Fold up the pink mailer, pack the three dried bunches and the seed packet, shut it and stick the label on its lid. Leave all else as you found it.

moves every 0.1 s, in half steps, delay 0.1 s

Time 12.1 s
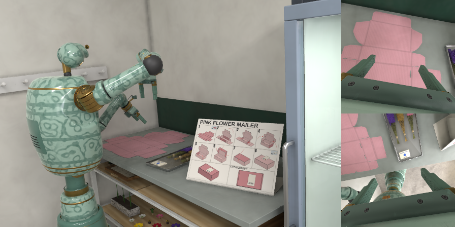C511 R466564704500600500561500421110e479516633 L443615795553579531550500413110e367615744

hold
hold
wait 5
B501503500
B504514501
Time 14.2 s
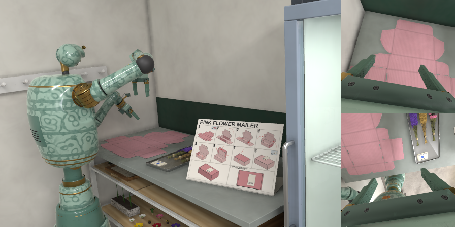C511 R454564737500600500563500422110e467516667 L429614827553579532552500414110e354615775

hold
hold
hold
R498488499e498488499 L500488500e500490500
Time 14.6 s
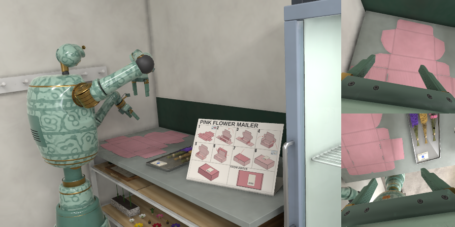C511 R454564737500600500563500422110e467516667 L428614828553579532552500414110e354615775

R497472501e494470498 L497472501e498472499
R497458498e491454496 L498456499e497458501
R497454498e491450496 L499452497e498454499
R500456500e491454499 L498456499e498454499
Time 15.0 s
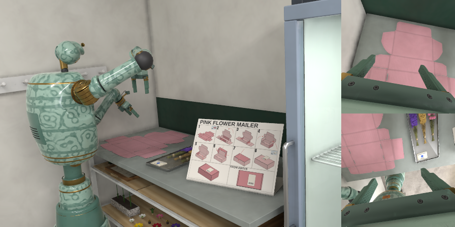C511 R453557737500600500563500422110e466507666 L428607828553579532552500414110e354607775

R502466501e496460500 L499468502e491460499
R502484501e497478501 L500486500e492476502
L500496500
hold
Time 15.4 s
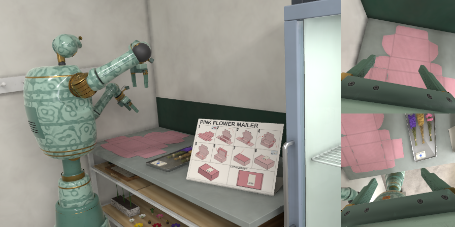C511 R453551737500600500563500422110e465502666 L428602828553579532552500414110e353602775

hold
hold
hold
R497500501
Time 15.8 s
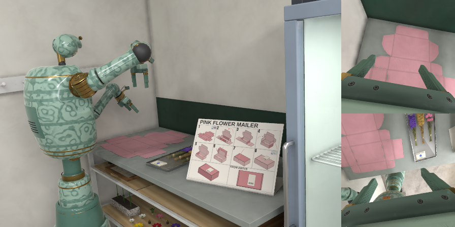C511 R454551737500600500563500422110e465502666 L428602828553579532552500414110e353602775

R492502505502504504500
R485506512506508513500e504510500
R478512519510512521500e506514502
R468514527512518529500e509522501
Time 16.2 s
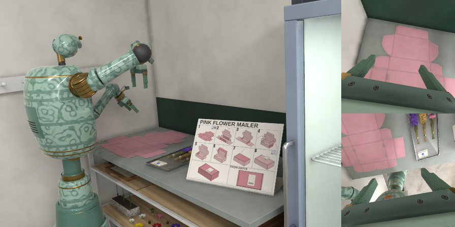C511 R451553739493600503559506420110e466504666 L428602828553579532552500414110e353602775

R460512536514526537500e512530500
R455508545516534546500e513536501
R449500553515540555500e515544498
R449490560514548564500e515550498
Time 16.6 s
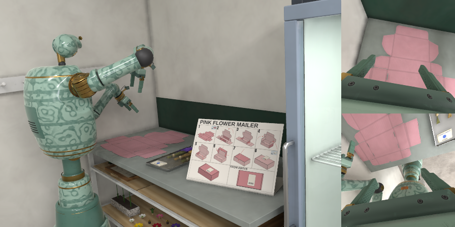C511 R443555748466592518535530411110e468511667 L428602828553579532552500414110e353602775

R457480567512558574500e515556495
R473466575508566584500e514558490
R494454579502572594500e513564487
R523448579496576602500e510564485
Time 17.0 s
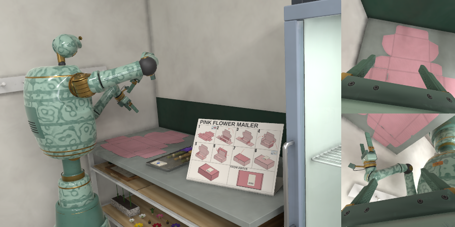C511 R435550764436561546473538412110e471523666 L428602828553579532552500414110e353602775

R559450578490580612500e507566485
R597460571484582618500
R628482560481582623500
R656510543477580628500
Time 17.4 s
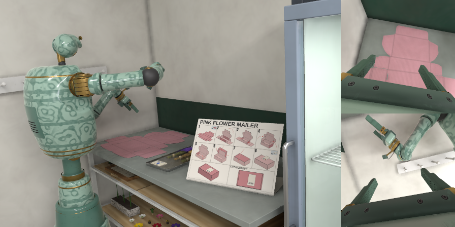C511 R451541780444513582418479447110e472537663 L428602828553579532552500414110e353602775

R674544521476578630500
R679580498477578628500
R672612472480576625500
R658638449482574621500
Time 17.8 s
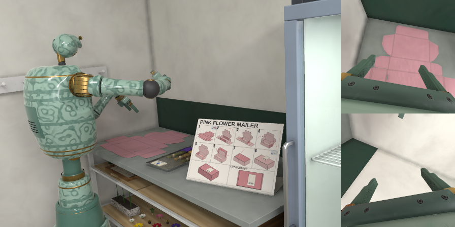C511 R488553783497499600462408498110e471550658 L428602828553579532552500414110e353602775

R631654432482572614500
R604662419482568605500
R574660410485564595500e486542474
R550650406485558583500e485538476
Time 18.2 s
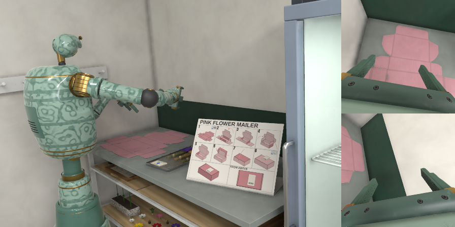C511 R512582770534523591537408510110e469557653 L428602828553579532552500414110e353602775

R528634411485552571500e487530480
R512610422488544559500e489522484
R502588435489536547500e490518486
R496564450492528535500
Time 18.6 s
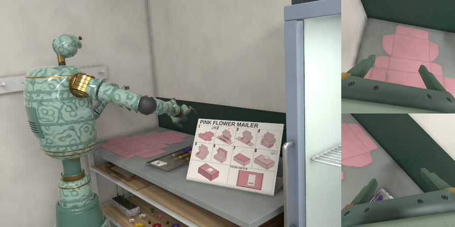C511 R520612751545554571581442492110e466564649 L428602828553579532552500414110e353602775

R496542466495518523500
R497520482496508509500
R499506494498502503500
hold
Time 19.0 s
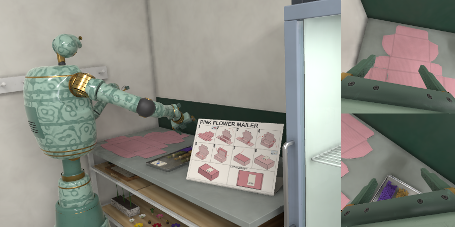C511 R519622743544565562589458482110e465566647 L428602828553579532552500414110e353602775

hold
hold
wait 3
R497496501
hold
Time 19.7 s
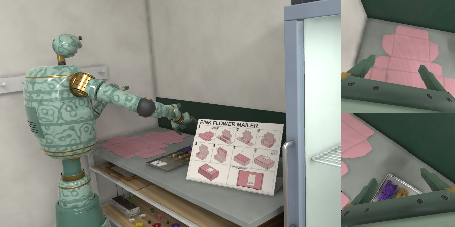C511 R519622743543566562589458482110e465565647 L428602828553579532552500414110e353602775

hold
hold
R459502519497518515492 L488522519493498507488
R420502539496536528484 L476546537486498515478
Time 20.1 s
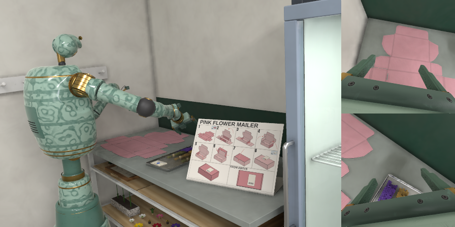C511 R516622744543568559590462478102e464567648 L428604829551581531552500415100e353601776

R407502549494542532500 L472556544483498515500
R407502552495542534492 L476558541485498516490
R410508552495542534500 L480560539485498516500
R415512550495540534492 L483560537486498515495
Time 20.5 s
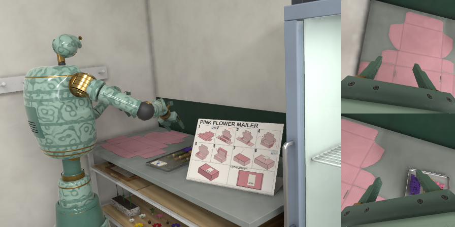C511 R496623756541581543585483450086e462573661 L422617839540589520554495416078e353599782

R418518554495540534500 L488562533491498511500
R420524558496540533493e478514590 L494566527493498507500
R426538557497538531500 L499570523494498506500
R437554554495536530500 L506570520495500504500
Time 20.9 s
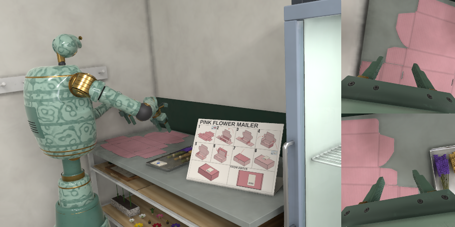C511 R479629768530591529568501427071e457577680 L421632845533593514555493417073e352597788

R467576541497524519500 L511568516499500502500
R495586526499510509500 L514564511500500500497
R506556509 L508538505
L503512499
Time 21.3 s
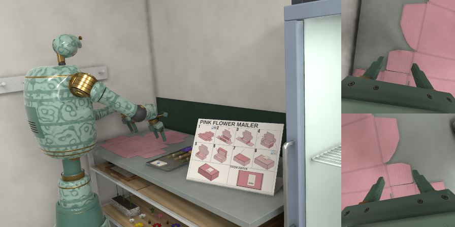C511 R475645775524594524559506419071e449581691 L423645848532594513555493417070e352595792

R501500498
hold
hold
hold
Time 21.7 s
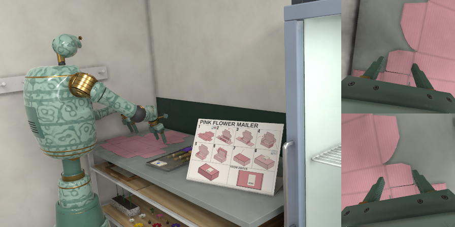C511 R475645774524594525559506420071e449581691 L423645848532594513555493417070e352595792

R501498498
hold
R501498498 L501498498
hold
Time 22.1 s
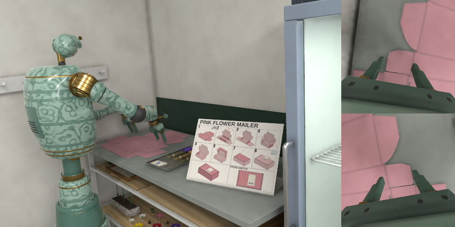C511 R475645774524594525559506420071e449581691 L423645848532594514555493417070e352595792

R501500498
hold
hold
R504512491 L497510501
R509526482 L497520501
